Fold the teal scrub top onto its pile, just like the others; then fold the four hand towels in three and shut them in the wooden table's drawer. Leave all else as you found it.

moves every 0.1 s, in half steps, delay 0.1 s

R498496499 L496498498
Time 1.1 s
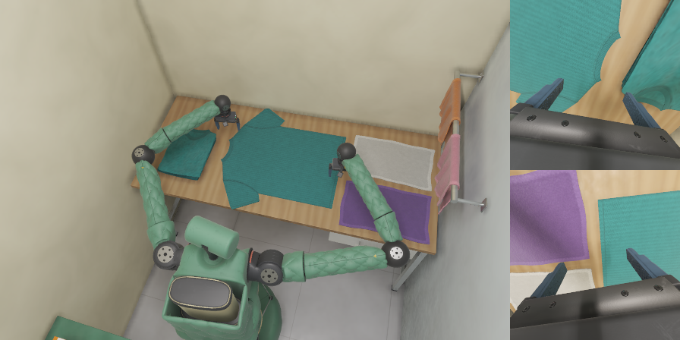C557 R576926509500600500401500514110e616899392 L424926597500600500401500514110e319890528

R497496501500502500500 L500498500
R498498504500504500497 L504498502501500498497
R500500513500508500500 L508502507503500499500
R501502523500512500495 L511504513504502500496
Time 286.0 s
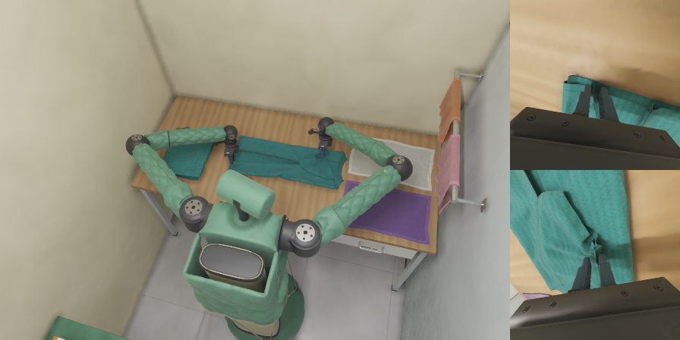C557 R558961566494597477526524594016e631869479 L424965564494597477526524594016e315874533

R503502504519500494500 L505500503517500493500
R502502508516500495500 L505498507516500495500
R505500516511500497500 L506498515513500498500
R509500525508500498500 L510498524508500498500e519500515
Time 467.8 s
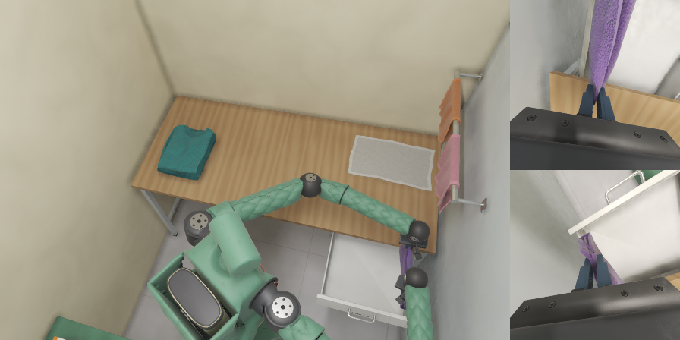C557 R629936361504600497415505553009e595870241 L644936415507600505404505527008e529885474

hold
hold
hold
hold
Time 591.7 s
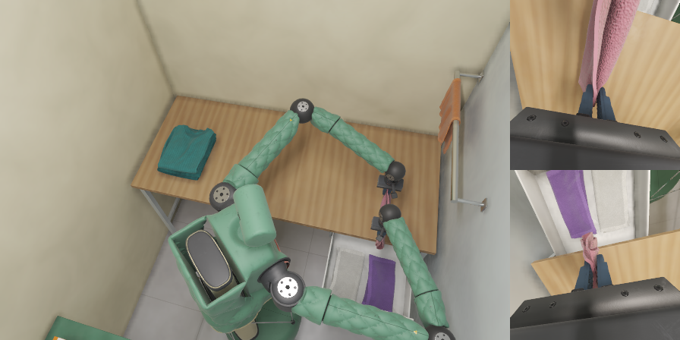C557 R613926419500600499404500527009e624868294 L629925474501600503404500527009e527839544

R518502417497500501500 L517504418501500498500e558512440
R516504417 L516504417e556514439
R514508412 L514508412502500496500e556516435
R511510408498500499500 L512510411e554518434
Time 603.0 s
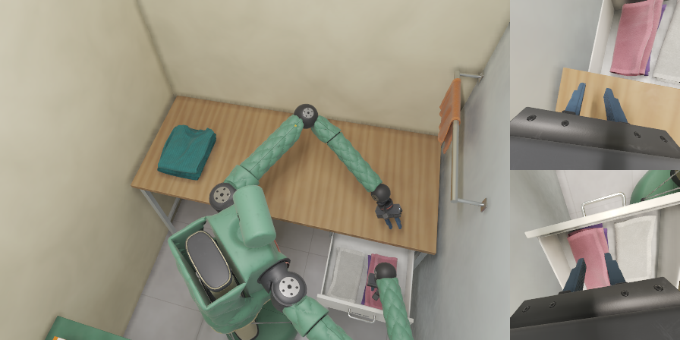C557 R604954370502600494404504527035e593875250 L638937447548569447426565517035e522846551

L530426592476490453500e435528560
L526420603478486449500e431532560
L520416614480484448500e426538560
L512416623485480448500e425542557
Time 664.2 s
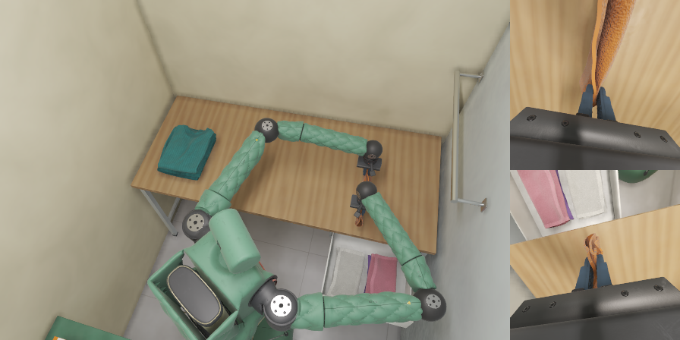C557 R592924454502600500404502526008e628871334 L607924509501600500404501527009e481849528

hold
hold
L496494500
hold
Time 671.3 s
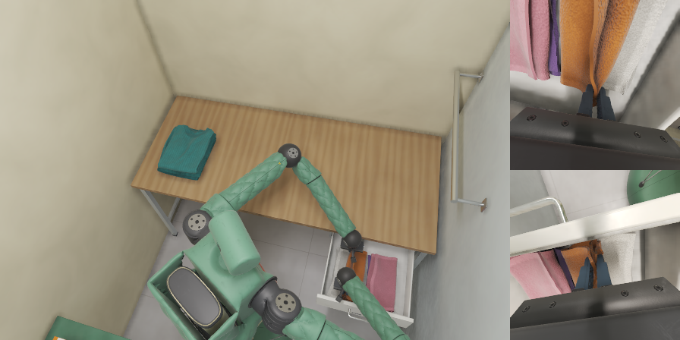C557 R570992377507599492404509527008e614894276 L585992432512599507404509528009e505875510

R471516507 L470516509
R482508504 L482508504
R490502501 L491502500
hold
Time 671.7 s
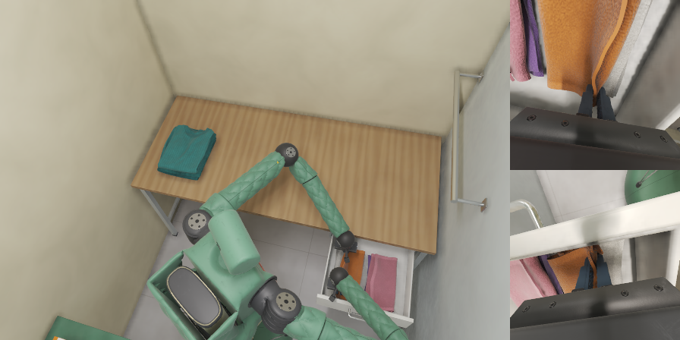C557 R564996379508599492404510527008e615897279 L580996433512599508404510528009e503876512

hold
R499496502499500497500
hold
hold
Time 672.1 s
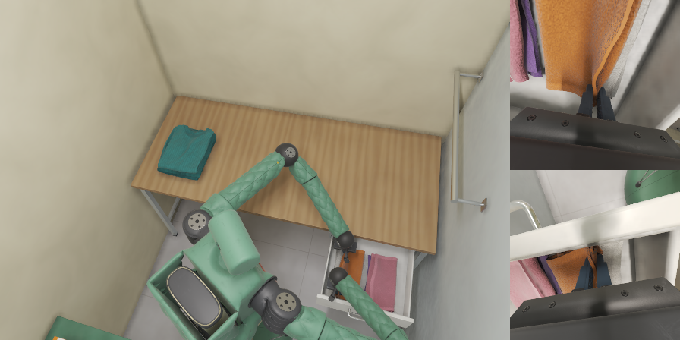C557 R564996379509599492404511527008e615898280 L579996433512599508404510528009e503876512

R498498499 L497498501499500497500
hold
hold
hold
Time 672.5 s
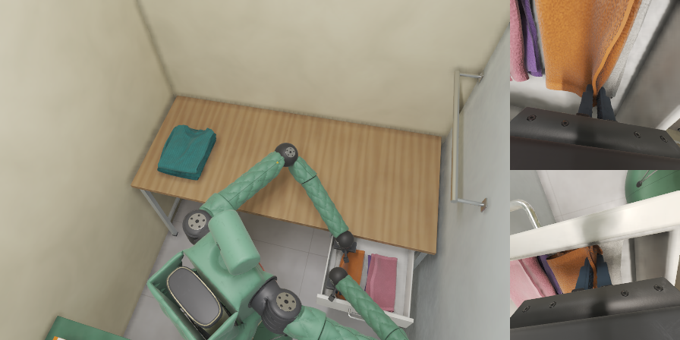C557 R564996379509599492404511527008e615898280 L579996433513599507404511528009e503877512

R496498500500500500508 L497496501500500500506
hold
R495496502500500500510 L495496502499500502510
R492496502501500503504 L493498501501500503504
R490498501501500503505 L490498501502500501504
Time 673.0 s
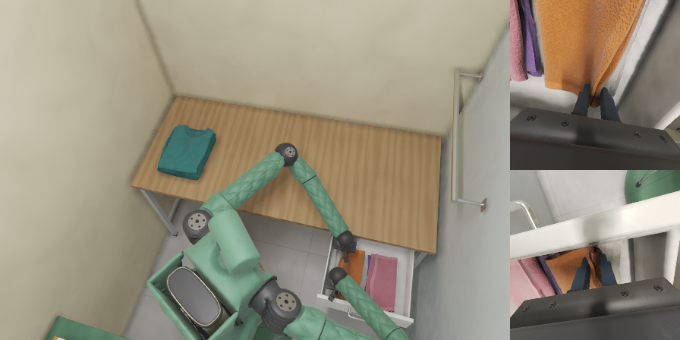C557 R563996379507599493404509527017e615898280 L579996433512599508404509528019e503877513

R490498501 L490496501502500501500
R487496502501500503509 L489496503501500503514
R487496502 L486498504
R487498502501500503500 L486498504501500503500
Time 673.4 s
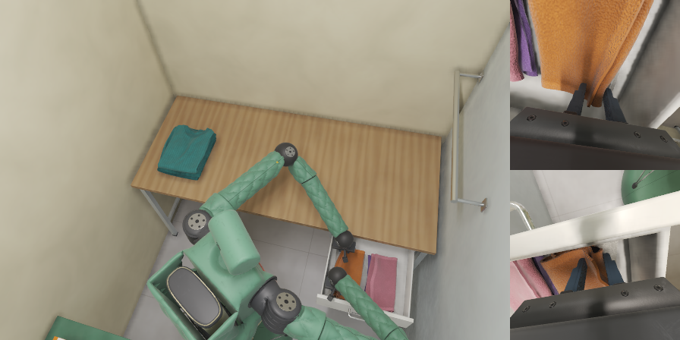C557 R561996380506600493404507527032e615898280 L576996434510599508404508528032e502876513

R484498505501500503500 L485496503502500505500
R482496504502500505500 L482494504502500505500
R482494504503500506500 L481494506502500505500
R481492506503500506500 L481492506502498505500e505494496
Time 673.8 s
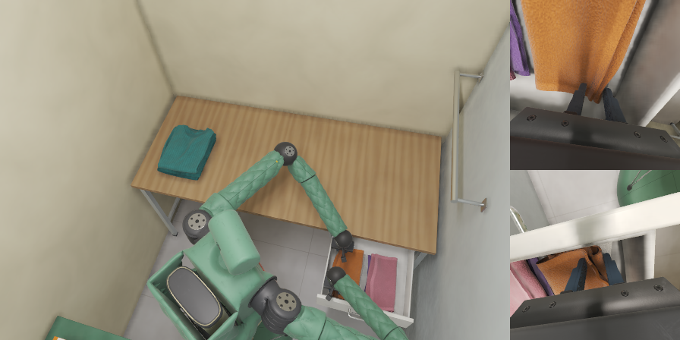C557 R559996380502600494404504527032e615899280 L574996435506599509404504528032e502876514

R484490505502500505500 L486490504502498505500e505496496
R492486502502500505500 L492486502502500505500e505496496
R497476501502500505500 L496476503502500505500
R502464501500500504500 L500464500502500505500
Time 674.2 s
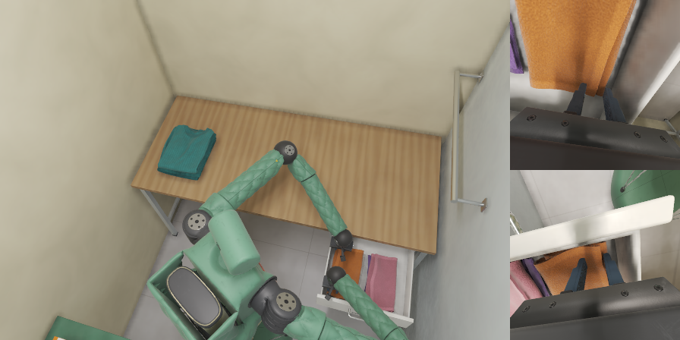C557 R557993381498600496404499527032e615898279 L572993436502599510404499527032e502872513

R504454500500502504500 L504452500
R507446499 L507446499501500503500
R514442496 L515442497
R525440496 L526438494e512470486
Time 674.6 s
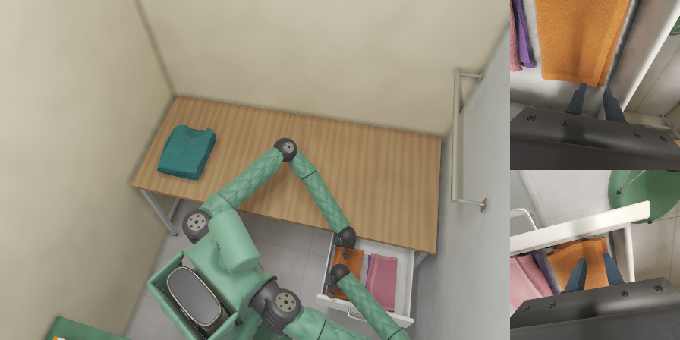C557 R559982381496600496404497528032e614892275 L574982435500599511404497527032e502867513

R541434493e490456465 L542434491e518468476
R552430488e484452455 L555430487e524474470
R562428486e481452451 L562428486
R565432485 L565430485
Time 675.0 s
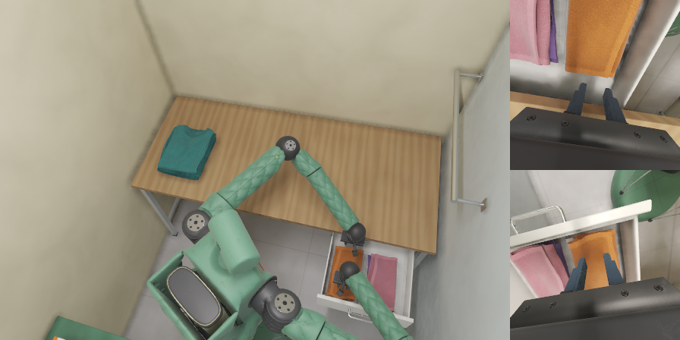C557 R573966378496600496404497528032e610883265 L588966433500599511404497527032e506858509

R560438487500500500500 L558438486
R547452489 L547452489
R533464493 L533464493
R516480495 L518478496
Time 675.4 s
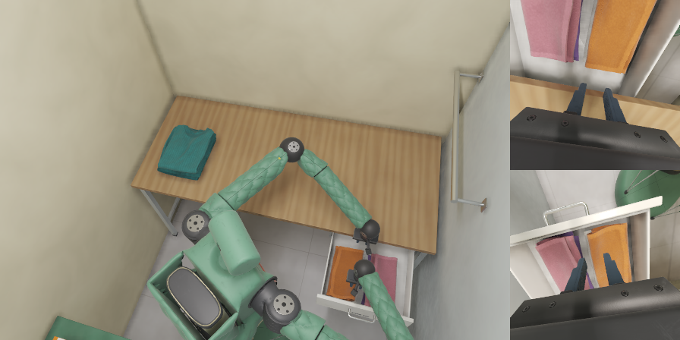C557 R582957376495600496404497527032e607877258 L598957431500599511404497527032e510855504

R508490498 L505490498
R500494500
hold
hold
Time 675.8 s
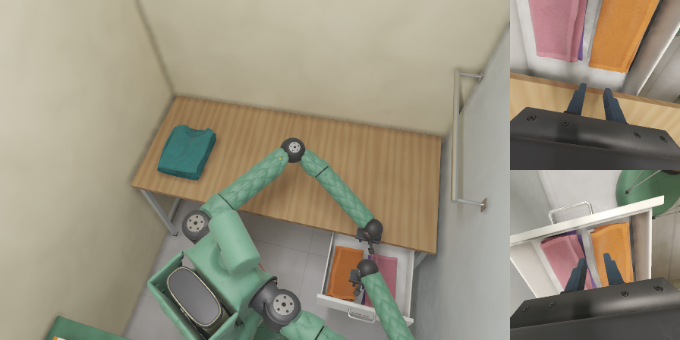C557 R583956376495600496404497528032e606877257 L598956430500599511404497527032e510855503

R503498495503500499500 L490492501
R509498487505500498500 L483486502500502500500
R517498477509500496500 L470476502497504501500
R525500466513500493500 L454468500496506500504e479488522
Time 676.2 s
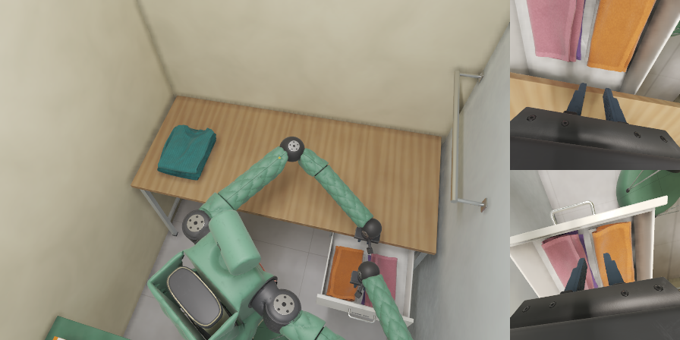C557 R586956373497600500404497527032e603876251 L595954431500599510404497529032e508853506

R534504455516500491500 L439458503494510499500e469482531
R535506448521500491500 L430452503493512501506e461480538
R530510446522500489500 L426454503492512502500e458484539
R521514445522500489500 L427458501492512502500
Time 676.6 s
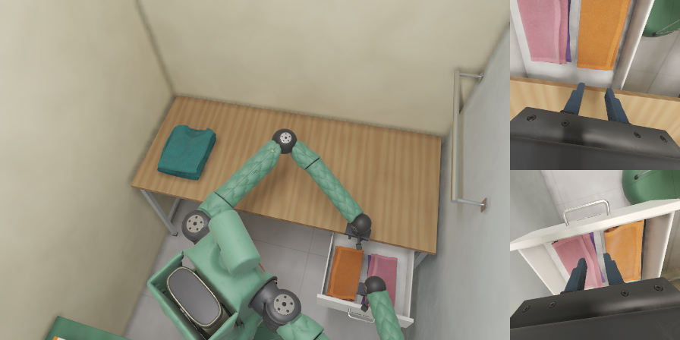C557 R593958363503599514404499527032e588870234 L581945431500600505407498536038e498847514

R507516445524500490500 L430462498493512501500
R495518443525500491500 L430466498493512501504
R490524440524500493500 L430472498495514502500
R490532440524500493500e420474450 L433474498497516501500e471484520
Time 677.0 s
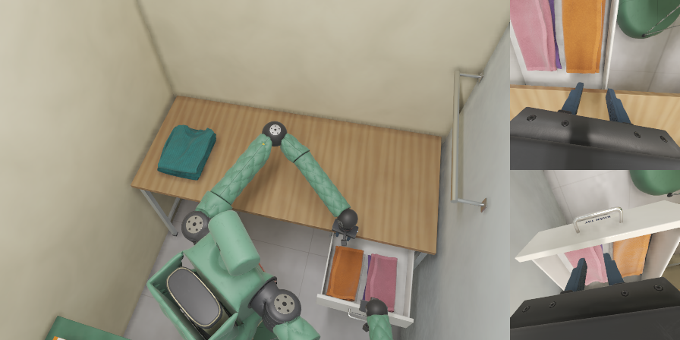C557 R594963351509594532404500527032e569863218 L566938430501600500411500545042e488844522

R493536451524500493500e436484463 L434474496500516500500e477484513
R492538468523500492500 L435474494502518501503e475484516
R487546486522500494500 L433478493499518502500e476490514
R479550500519500494500 L436480492499516502500
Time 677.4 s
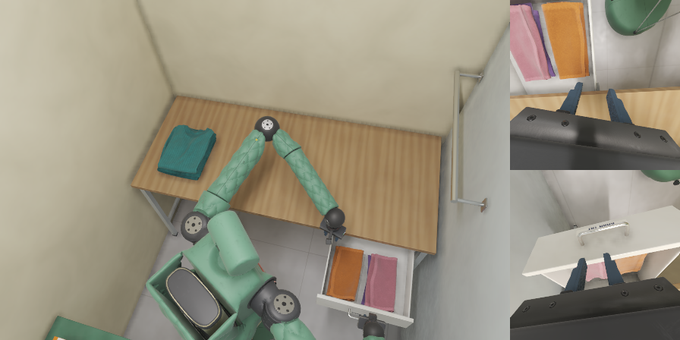C557 R592973343513587548404500527032e558860212 L552933429501600500418500557045e481839526

R474552506519500494500 L437482490500518500500
R473546508517500493500 L438482489500518500503
R476536510512500495500 L438484484499516502500
R482524513508500498500 L441488483499516502500
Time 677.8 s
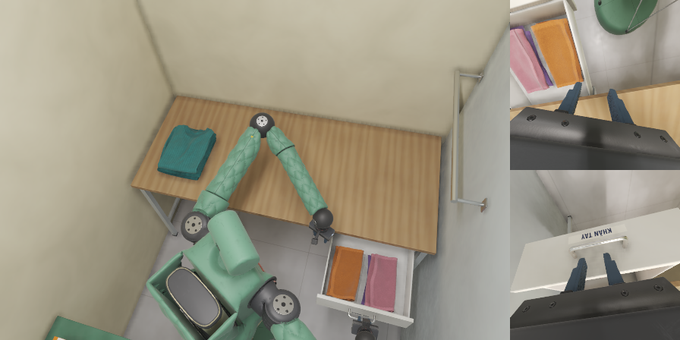C557 R587984345517579559404500527032e558866211 L537930425500600500427500568048e476837529

R490514518 L450492487500514500500
R497508521 L460494490500512500500e498494499
R498504520e535508519 L473496495500508500500
R498500512e530498516 L482498495500504500500
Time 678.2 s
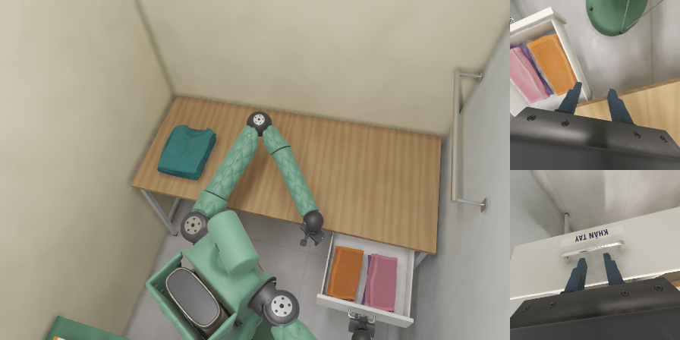C557 R586986349517579559404500527032e562870214 L530929423501600500432500574048e474836529

hold
hold
hold
hold
R498498504
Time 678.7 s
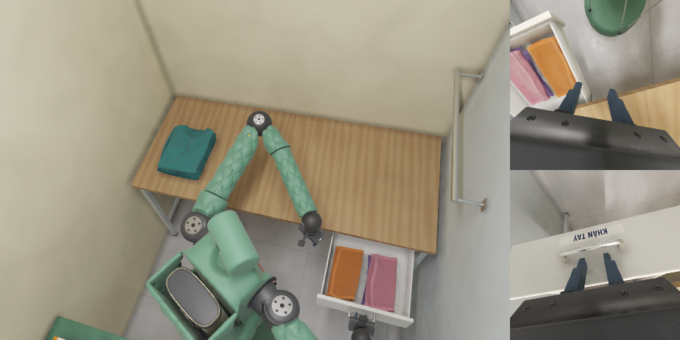C557 R586986349517579559404500527032e563870214 L530929423500600500432500574048e474835529

R501498507
R502498513
R504496518e532502520
R505496523e542500528
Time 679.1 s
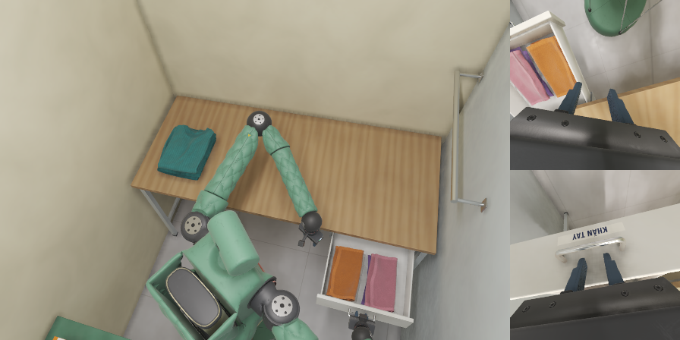C557 R587986352517579559404500527032e566870216 L530929423500600500432500574048e474836529

R507498529e544504528
R508498539e553508536
R512498550e561510543
R513498555e563514548
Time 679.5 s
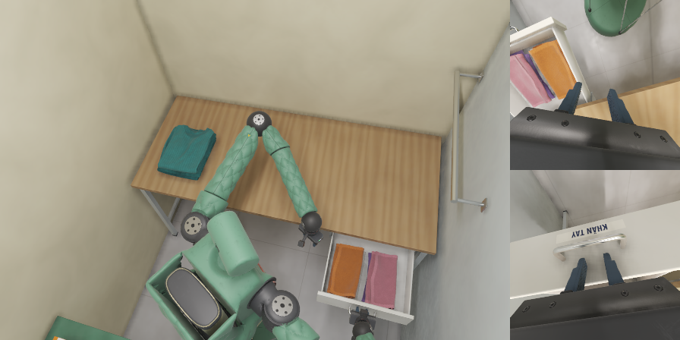C557 R589986360517579559404500527032e575871223 L530929423500600500432500574048e474836529

R513498555e556516547
R514498558
R514498558 L496496500
R515496556
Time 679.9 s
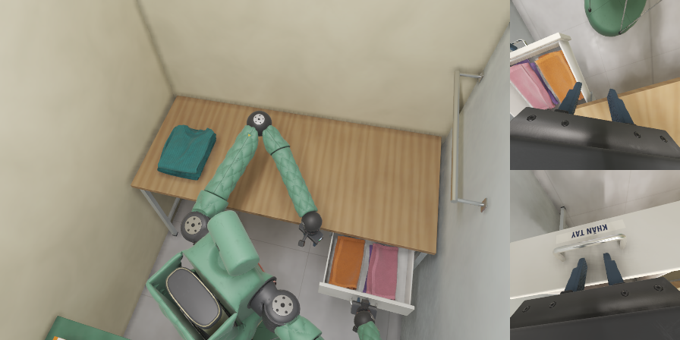C557 R592986371517579559404500527032e585874232 L530929423500600500432500574048e474835530

R515496556
R515496556
R514496558
R515496556
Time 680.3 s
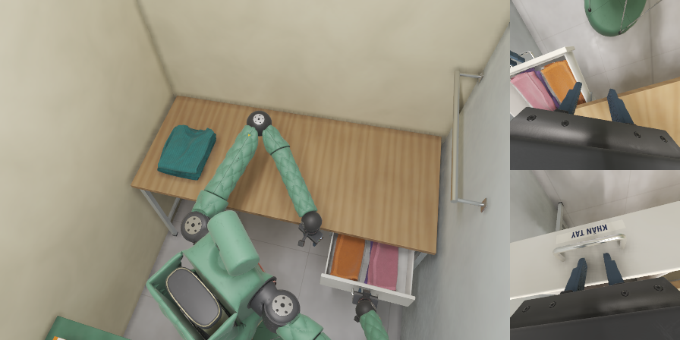C557 R596986382516579559404500527031e595876241 L530929423500600500432500574048e474835530

R515496556
R515496556
R514496558
R514496558
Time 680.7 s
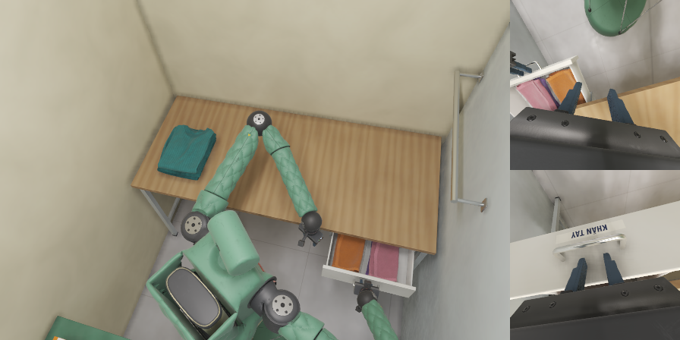C557 R598986391517579559404500527032e602878251 L530929423500600500432500574048e474835529

R515496556
R515496556e539506562
R514496558
R516496559
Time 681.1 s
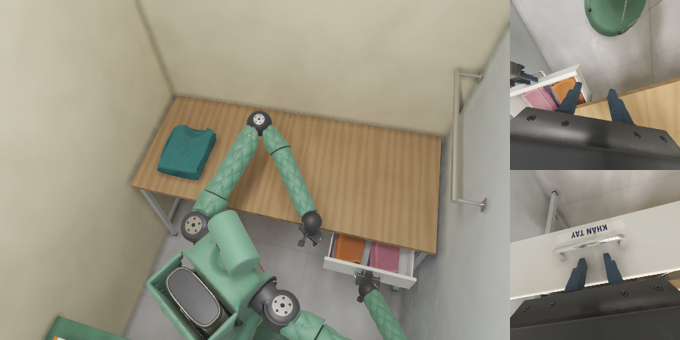C557 R601986402517579559404500527032e609880262 L530929423500600500432500574048e474835529

R515496556
R515496556
R515494556
R515494556
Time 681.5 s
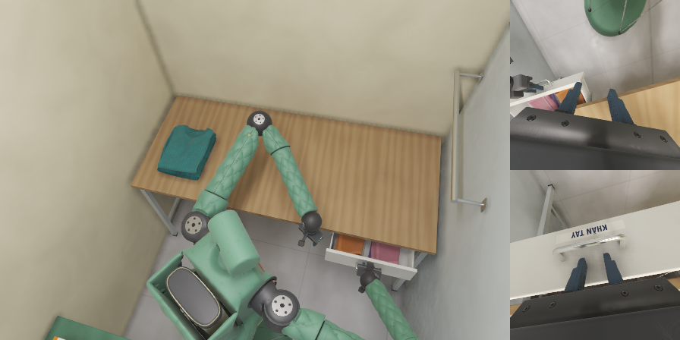C557 R604986413516579559404500527032e615881273 L530929423500600500432500574048e474835529

R515494556
R515494556e525502562
R515494556
R514494553
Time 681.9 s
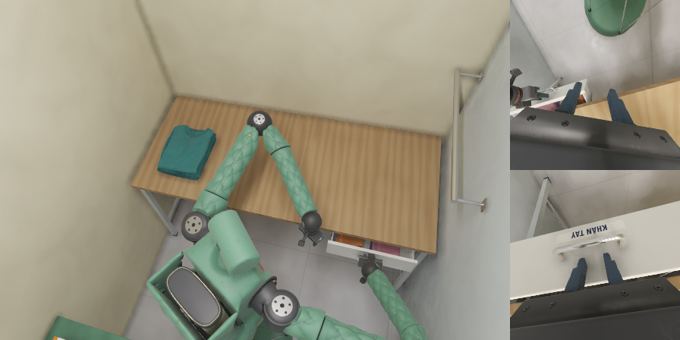C557 R608986426516579559404500527032e619881284 L530929423500600500432500574048e474835529

R513494551
R512494545
R510494540
R508494532
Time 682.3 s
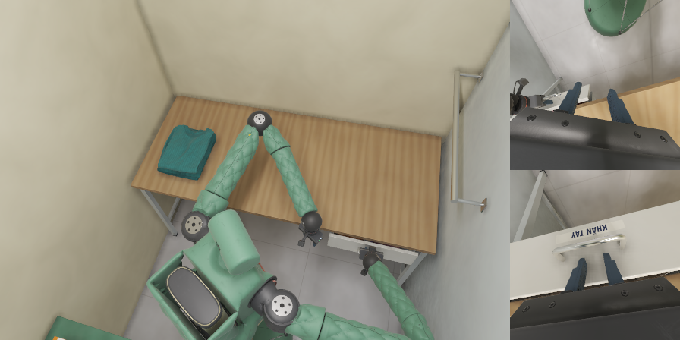C557 R610986434516579559404500527032e622882292 L530929423500600500432500574048e474835529

R506494526
R505494521
R503494515
hold
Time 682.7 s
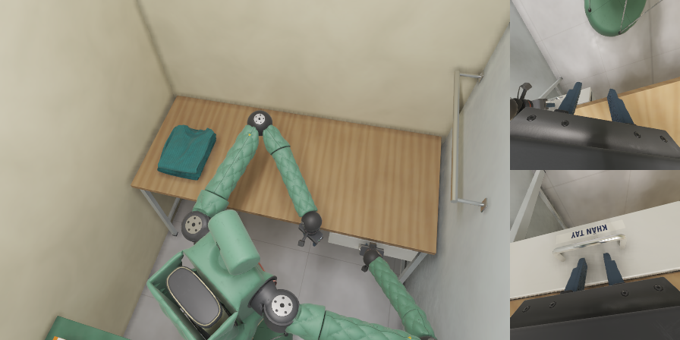C557 R611986436516579559404500527032e622882295 L530929423500600500432500574048e474835529

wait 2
R501494507
R500494512e506498519
R503494515e506498522
R502494517e506498522
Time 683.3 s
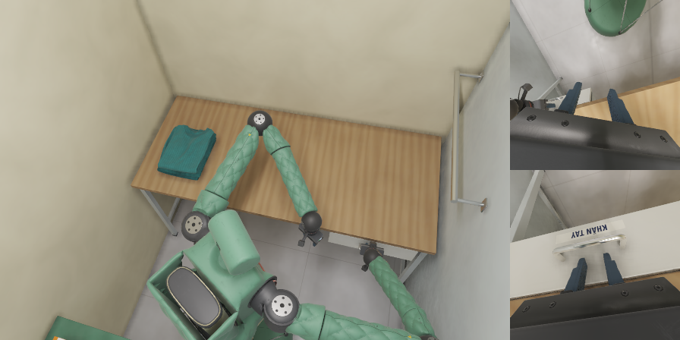C557 R611986438516579559404500527032e623882297 L530929423500600500432500574048e474835529

R503494515e505504521
R504494514e504506518
R504496514e505504521
R505496516
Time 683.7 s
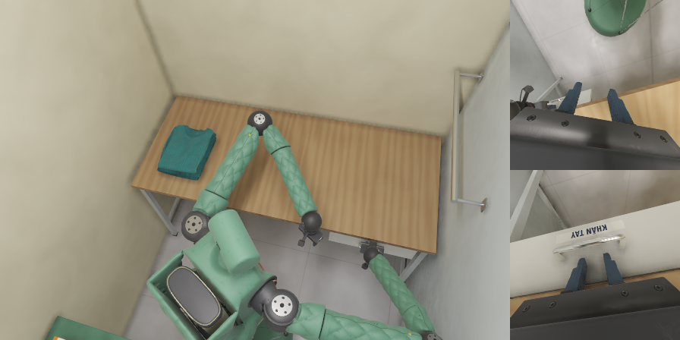C557 R611986439516579559404500527032e623882298 L530929423500600500432500574048e474835529

hold
hold
hold
hold
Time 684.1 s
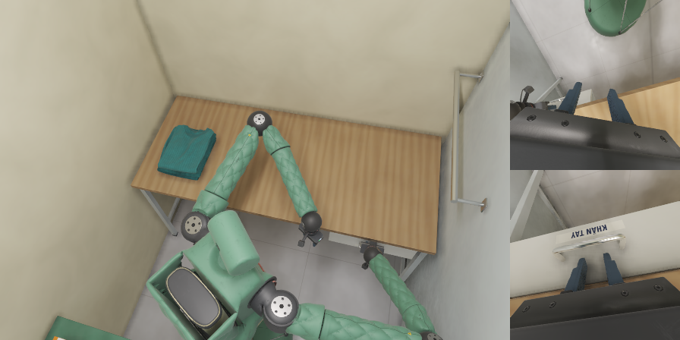C557 R611986439516580558404500527032e624881299 L530929423500600500432500574048e474835529

R502494513
R501494507504500497503
R497492496504500497503
R493486483
R488482468
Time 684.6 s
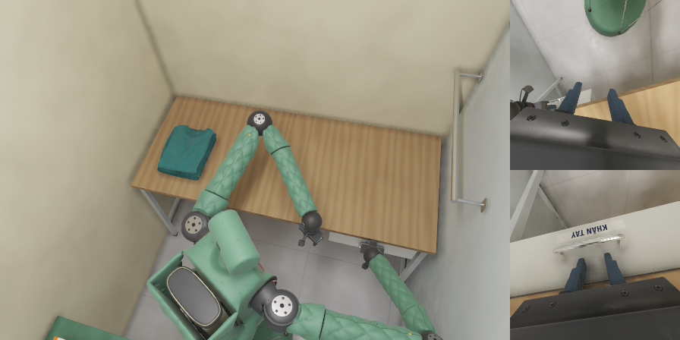C557 R611985439517579559404500527035e623881296 L530929424500600500432500574048e474835529

R486476458
R484474455500500500500
R485472453499500502508
R485466453494500503500
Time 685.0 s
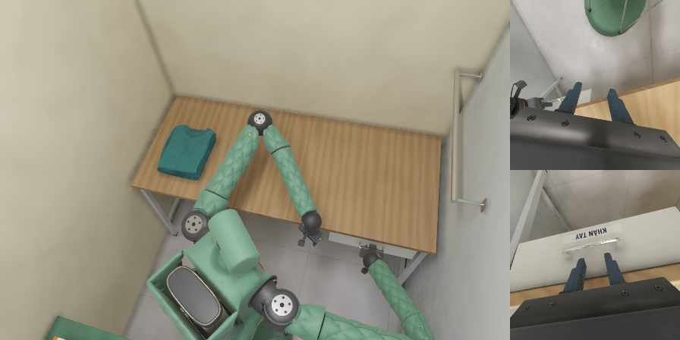C557 R609981430517579559404500527042e620879285 L530929423500600500432500574048e474835529

R483460452486500504505e492464473
R481454447485500503500e489462466
R482442442485500503506e483464456
R481434439484500505500
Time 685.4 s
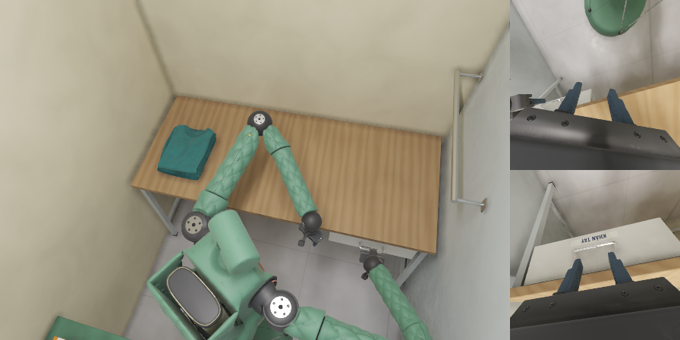C557 R606970417515585551404501527054e616872275 L530929423500600500432500574048e474835529

R479428438485500506505
R482428442486500504500
R484430446486500504500
R487446461489500503500
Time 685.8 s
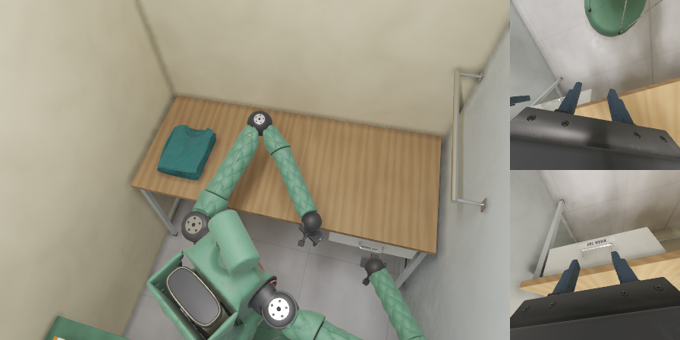C557 R603957405513589543404500527059e609868261 L530929423500600500432500574048e474835529

R490468476
R494484490497500501500
R497492496
hold
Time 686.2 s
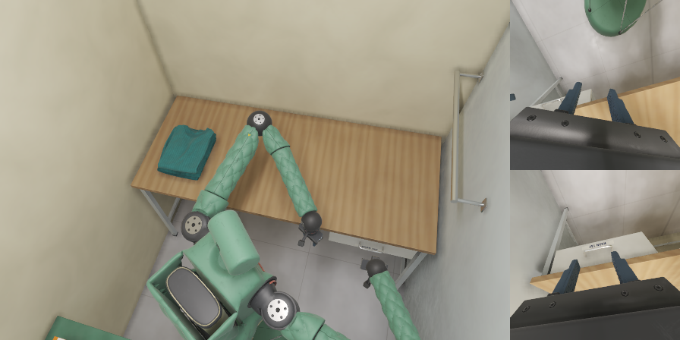C557 R601951400511591539404500527059e607868258 L530929423500600500432500574048e474835529

hold
hold
hold
hold
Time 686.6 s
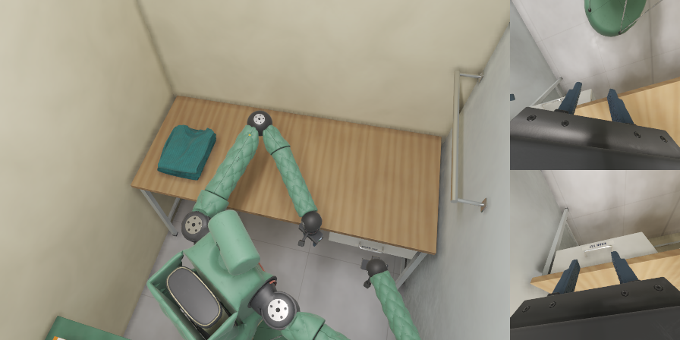C557 R602951400511591539404500527059e607868257 L530929423500600500432500574048e474835529

hold
hold
hold
hold
